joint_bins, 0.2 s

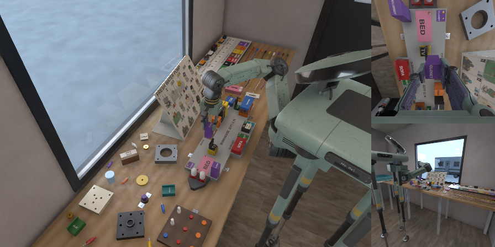R joints 52 112 -62 126 -55 97 -26, 528 110 972, 0 0 -100, 95 32 0, 31. Torso joints 580. Base. Camera -33 796 1814, 53 -50 -69, -69 -72 0

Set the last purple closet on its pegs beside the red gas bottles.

128 128 128 128 128 128 128 45 128 125 143 128
